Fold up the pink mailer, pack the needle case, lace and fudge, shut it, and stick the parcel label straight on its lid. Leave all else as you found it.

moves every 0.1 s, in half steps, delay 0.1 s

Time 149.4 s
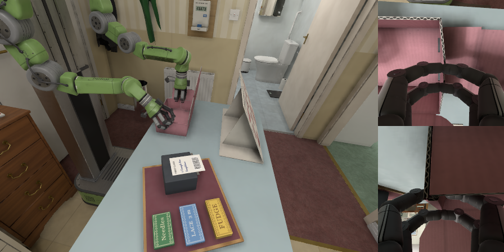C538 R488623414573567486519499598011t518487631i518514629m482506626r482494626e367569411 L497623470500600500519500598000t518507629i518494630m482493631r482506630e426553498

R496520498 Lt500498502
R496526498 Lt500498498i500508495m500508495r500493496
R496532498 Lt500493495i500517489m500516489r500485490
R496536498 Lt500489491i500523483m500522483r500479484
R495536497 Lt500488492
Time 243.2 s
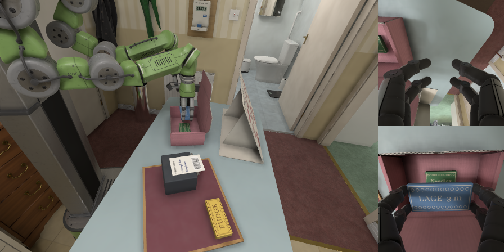C538 R504609422501600500491500600105t518438648i518559647m482559647r482438646e437552383 L496604477526596502491500600034t518525646i518475646m482475647r482525647e405560464

R500594500t500511502i500480501r500527502
R501588502
R498568501
R497542500t500508501i500485501m500483501r500520502
R497516500t500503500i500495501m500494501r500507501
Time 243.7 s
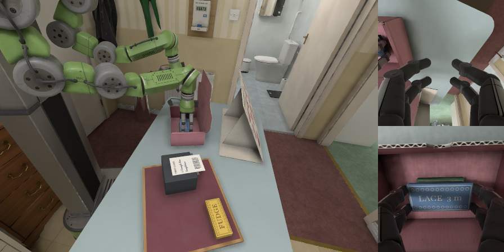C538 R505631422500600500491500600105t518438648i518559647m482559647r482438646e438560384 L496604477526596502491500600034t518525646i518475647m482475647r482525647e405560464

R499504498t500499500i500501500m500501500r500499500
R499500498t500499500i500501500m500501500r500499500
Rt500498500i500502500m500502500r500498500
Rt500498500i500502500m500502500r500498500
Rt500495500i500505500m500507500r500495500
Rt500497500i500505500r500496500
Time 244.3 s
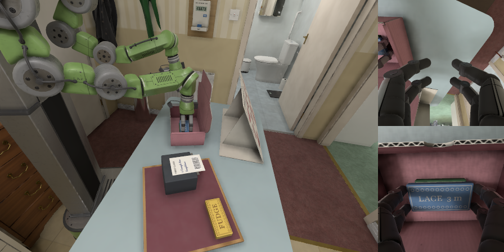C538 R505632422500600500491500600112t518435647i518562647m482562647r482435646e438560384 L496604477526596502491500600034t518525646i518475647m482475647r482525647e405560464

Rt500498499i500504500
hold
hold
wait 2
R499454498
R497410497t500498500i500503499m500502500r500498500
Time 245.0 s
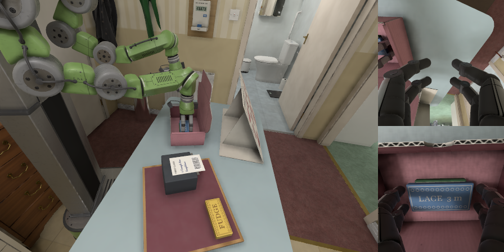C538 R505632422500600500491500600120t518432647i518567647m482568646r482431646e438560384 L496604477526596502491500600034t518525646i518475647m482475647r482525647e405560464

R501384489t500495500i500506499m500505500r500496500
R503394473500498503500i500505500
R514428437500496503500
R522468401498496501500
R525494380498496501500
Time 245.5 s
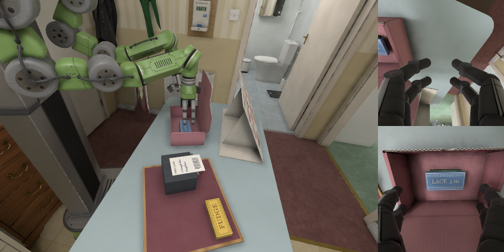C538 R507608414500600500489500599126t518427646i518573647m482573646r482427646e437552379 L496604477526596502491500600034t518525646i518475646m482475647r482525647e405560464

R526500378500496500500
R527502380500496500500
R526502381498496501500
R526502381
R524502383499498498500
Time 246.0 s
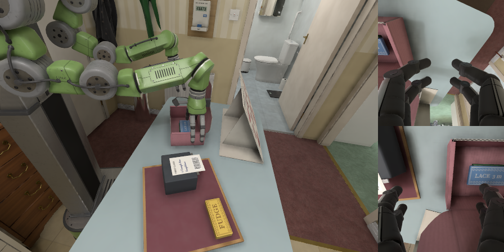C538 R514608383500600501486499599126t518427646i518573647m482573646r482427646e439553368 L496604477526596502491500600034t518525646i518475646m482475647r482525647e405560464

R524502383499496498500
R526500381e528508462 Le503498500
R526502381497496500500
R526502381
R527500383499496498500
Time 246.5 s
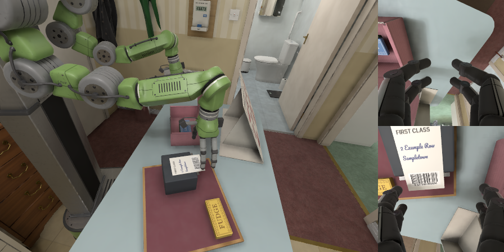C538 R520610355500600501483499599126t518427646i518573647m482573646r482427646e444554360 L496604477526596502491500600034t518525646i518475646m482475647r482525647e405560464

R526502384499496498500
R526500384
R526500381499498498500
R527500383499496498500
R524500391
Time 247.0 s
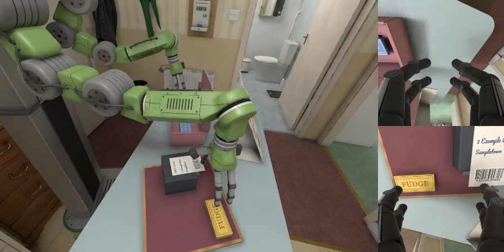C538 R528610325499600501480499598126t518427646i518573647m482573646r482427646e454551347 L496604477526596502491500600034t518525646i518475646m482475647r482525647e405560464

R514500431497498497500
R506498473
hold
R498494504
hold
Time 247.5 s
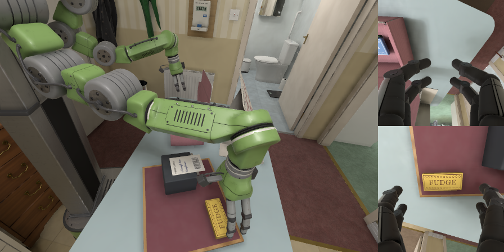C538 R531611309500600501478499598126t518427646i518573647m482573646r482427646e460547339 L496604477526596502491500600034t518525646i518475646m482475647r482525647e405560464

hold
R497500503
R498500504
R498498504
hold
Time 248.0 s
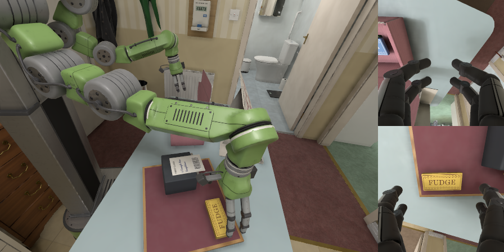C538 R531611310500600500478500598126t518427646i518573647m482573646r482427646e460547339 L496604477526596502491500600034t518525646i518475646m482475647r482525647e405560464

hold
hold
R496536501e503502500 Le503488500
R494574502
R494596502
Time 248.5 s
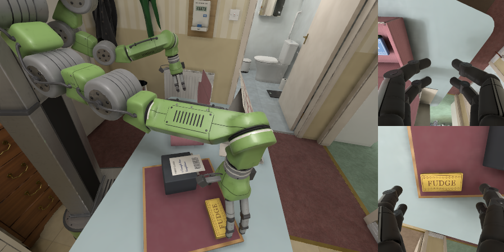C538 R531615310500600501478499598126t518427646i518573647m482573646r482427646e460548339 L496604477526596502491500600034t518525646i518475646m482475647r482525647e405559464

R494592502
R496568501499502498500
R496542501
R498516501499500498500
hold
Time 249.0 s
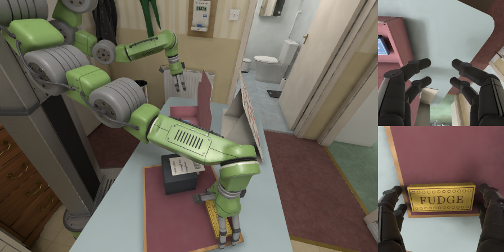C538 R531633310500600501479499598126t518427646i518573647m482573646r482427646e461552339 L496604477526596502491500600034t518525646i518475646m482475647r482525647e405558464

hold
Rt500503500i500498500m500497500r500504500
Rt500509500i500492500m500491500r500510500
Rt500512500i500489500m500488500r500513500
Rt500511500i500489499m500488500r500511500
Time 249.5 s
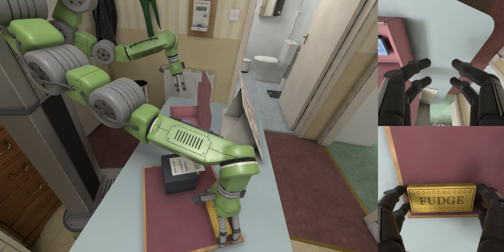C538 R531633310500600500479500598118t518433647i518567647m482567647r482435646e461553339 L496604477526596502491500600034t518525646i518475646m482475647r482525647e405558464

Rt500507500i500496499m500495500r500505500
Rt500501501i500498501m500497501r500505501
Rt500501502i500489503m500488502r500514502
Rt500507503i500479503m500478503r500522502
Rt500511502i500477502m500475502r500524501
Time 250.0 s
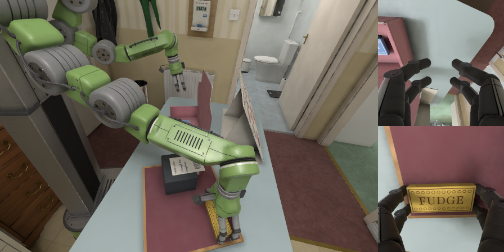C538 R531633310500600500479500598107t518438648i518561647m482561647r482440646e461553339 L496604477526596502491500600034t518525646i518475646m482475647r482525647e405558464

Rm500477502r500525502
Ri500480501
Rr500526501
hold
R497494503
R497466503
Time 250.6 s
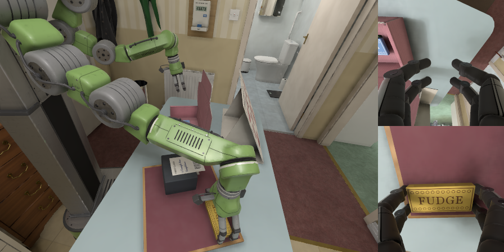C538 R531633310500600500479500598105t518439648i518560647m482560647r482440647e461553339 L496604477526596502491500600034t518525646i518475646m482475647r482525647e405558464

R498430501
R497402500
R495396507
R489410536501502502500
R481436572501504502500
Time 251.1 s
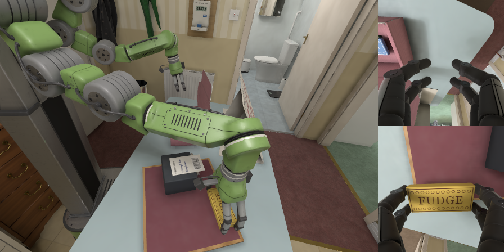C538 R530612313501600500479500598105t518439648i518560647m482560647r482440647e458548341 L496604477526596502491500600034t518525646i518475646m482475647r482525647e405558464

R475466605e467512553
R471488621500504503500e462524557
R468498627e462520557 Le503500500
R469500628501504502500
R469500628
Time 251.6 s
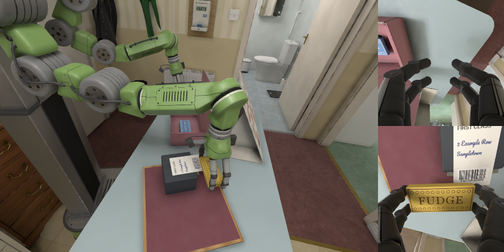C538 R524608338500600499482501598105t518439648i518560647m482560647r482440647e449552352 L496604477526596502491500600034t518525646i518475646m482475647r482525647e405558464

R468502627501504502500
R468500627501504502500
R468500627501504502500
R469500628503504500500
R469500628503504500500
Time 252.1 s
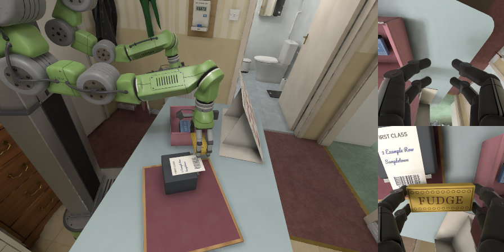C538 R517609371500600499486501599105t518439648i518560647m482560647r482440647e440553365 L496604477526596502491500600034t518525646i518475646m482475647r482525647e405558464

R469500628501504502500
R468500627501504502500
R469500626
R468500624503504500500
R469500626
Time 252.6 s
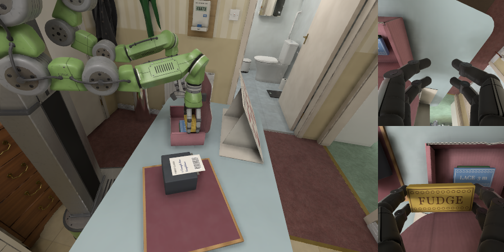C538 R508609406500600499490501599105t518439648i518560647m482560647r482440647e437551378 L496604477526596502491500600034t518525646i518475646m482475647r482525647e405558464

R470500617503504500500
R478498575
R490498528
hold
R499498496
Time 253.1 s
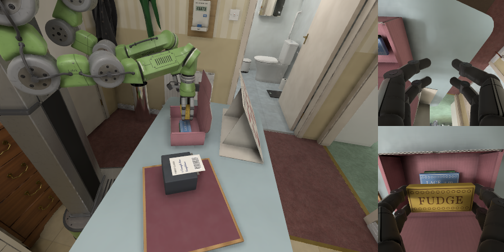C538 R504609423500600500491500600105t518439648i518560647m482560647r482440647e437550384 L496604477526596502491500600034t518525646i518475646m482475647r482525647e405558464

hold
Rt500509501r500526501
R499498498
hold
R499498496
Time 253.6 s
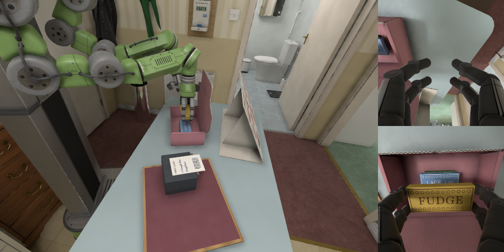C538 R504609423500600500491500600105t518439648i518560647m482560647r482440647e437550384 L496604477526596502491500600034t518525646i518475646m482475647r482525647e405558464

hold
hold
hold
R497530500
R497562500
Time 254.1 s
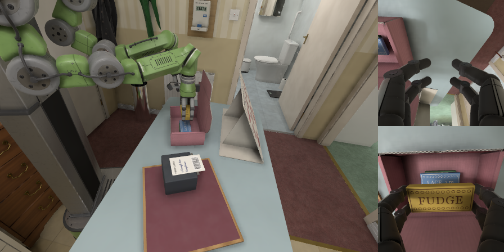C538 R505611422500600501491499600105t518439648i518560647m482560647r482440647e437551384 L496604477526596502491500600034t518525646i518475646m482475647r482525647e405558464

R496582498
R497576500
R497558500
R497536500t500507501i500485502m500484502r500520502
R499518498t500502500i500495501m500494501r500507501
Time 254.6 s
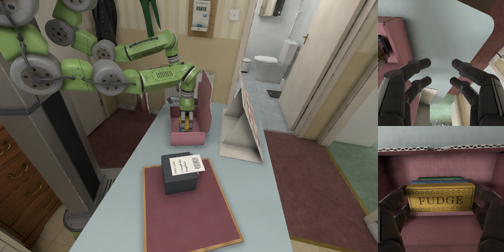C538 R504627422500600500491500600105t518439648i518560647m482560647r482440647e438556384 L496604477526596502491500600034t518525646i518475646m482475647r482525647e405558464

Rt500499500i500501500m500501500r500499500
Rt500499500i500501500m500501500r500499500
Rt500498500i500502500m500502500r500499500
Rt500498500i500502500m500502500r500498500
Rt500496500i500505500m500505500r500494500
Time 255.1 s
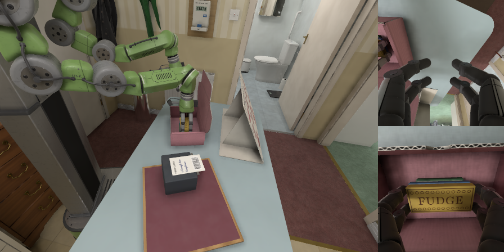C538 R504629422500600500491500600111t518436647i518563647m482563647r482437646e438557384 L496604477526596502491500600034t518525646i518475646m482475647r482525647e405558464

hold
hold
Rt500499499
Rr500501500
Ri500501499
Rm500501500
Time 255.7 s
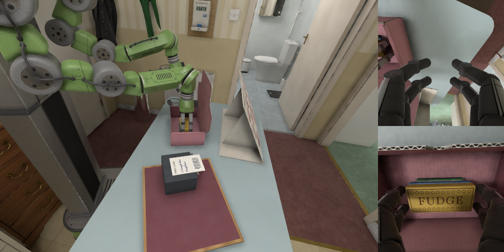C538 R504629422500600500491500600119t518432647i518567647m482567647r482432646e438557384 L496604477526596502491500600034t518525646i518475647m482475647r482525647e405558464

hold
hold
R497474500m500499500
R497450500m500499500
R499436498i500499500
R497436497499496498500t500503500i500496500m500498500r500504500e500486500
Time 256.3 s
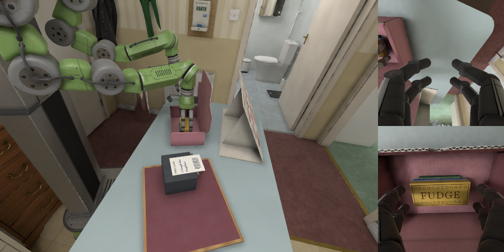C538 R504621422501600501491500600120t518432647i518568646m482567647r482433646e437555383 L496604477526596502491500600034t518525646i518475646m482475647r482525647e405558464

R490428498499478493500t500509500i500491500m500493500r500509500
R483418499498458486500t500512500i500487500m500489500r500513500
R477410499496446480500t500510500i500487500m500489500r500513500 L499498498500500500500
R479408497494444478500t500506500i500487500m500489499r500513500 L496500493t500499500i500501500m500501500r500499500
R483408496493444477500t500504500i500487500m500489500r500513500 L492510464502498490500t500497500i500505499m500505499r500494499
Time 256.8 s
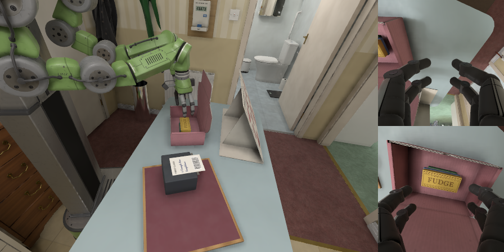C538 R501603422512599501463504593093t518445647i518553646m482556647r482447646e431553381 L496604477526597502491500600034t518525646i518475646m482475647r482525647e405558464

R487408498491446478500t500505500i500487500m500488500r500513500 L489520433503496482500t500499500i500501500m500501500r500499500
R492408499489446478500t500507500i500488500m500488500r500513500 L484528415504498478500
R494408500487446477500t500508500i500488500m500488500r500512500 L484528413503500476500
R499410498485448476500t500509500i500488500m500488500r500512500 L486530414502502475500
R506412500482450476500t500509500i500488500m500488500r500511500 L488526420500504476500
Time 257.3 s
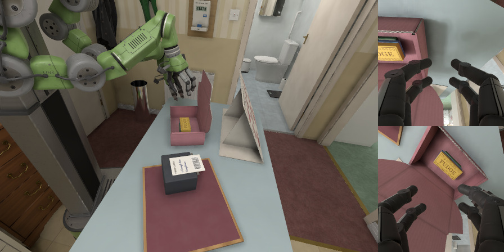C538 R500579422532595503427523564065t518454647i518535646m482538647r482466646e423551379 L494610459541591505490499599031t518524646i518477646m482477647r482523647e393563462

R525420502480450475500t500510500i500495500m500489500r500505500 L492516448500504484500
R546434504479450476500t500512500i500496500m500495500r500504500 L496506480
R566454506478452474500t500512500i500498500m500495500
R578470506475454474500t500501499i500496499m500496499r500504499 L500500500
R585480505473454473500t500504499i500489498m500488498r500511498
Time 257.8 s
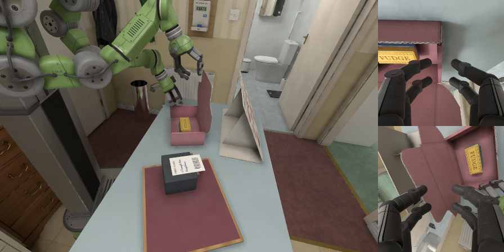C538 R511562423550586504415548521039t518471647i518526646m482526647r482474646e427550382 L493613451550587504491500600031t518524646i518476646m482477647r482523647e387565463

R579482505473458473500t500504500i500500501m500499500r500500501
R549490502483474480500t500507499i500496499m500495499r500504499
Rt500500501i500505501m500505501r500495501e520530514 Le502518499
R500498500t500500501
Rt500500501
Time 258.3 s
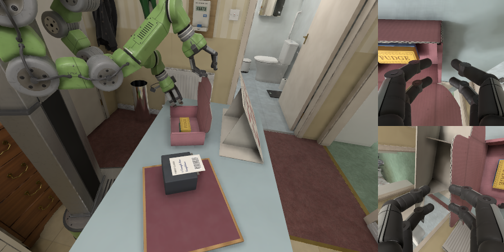C538 R525559424561579505421561493034t518474647i518523646m482523646r482477646e435554386 L493613451550587504492500600031t518524646i518476646m482477647r482523647e387567463

hold
hold
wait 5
L497500497
hold
hold
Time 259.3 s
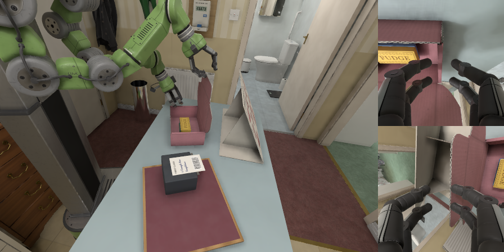C538 R525559424561579505421562493034t518475647i518525646m482525647r482475646e434554386 L493613450550587504492500600031t518524646i518476646m482477647r482523647e387567463

L499498498
hold
L500500500t500498500i500502500m500503500r500497500
R500498497 L504516499t500493500i500505500m500505500r500495500
R503500497 L510532499t500490500r500495500
L511540498t500496500i500505500m500505500r500495500
R500502497t500504500i500498500m500497500r500502500 L511540501t500496500i500505500m500505500r500495500
R497516497t500506500i500495500m500495500r500505500 L510540499i500505500m500505500r500496500
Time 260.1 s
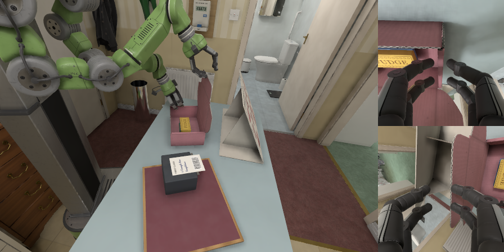C538 R526559424561579505421561493034t518475647i518525646m482525647r482475646e435554386 L495618450549587504491500600019t518516646i518481646m482481647r482518647e389569462

R496536498 L510538499t500497499i500504498m500505498r500495498
R494546500t500502500i500499500m500498500r500501500 L504524499t500489496i500515494m500515494r500484494
R496544498t500506498i500493498m500492498r500507498 L502508499t500496500i500504500m500504500r500496500
R496528498t500501500i500498500m500499500r500501500 Lt500503501i500497501m500498501r500502501
Rt500499500 Lt500494497i500510496m500511495r500489495
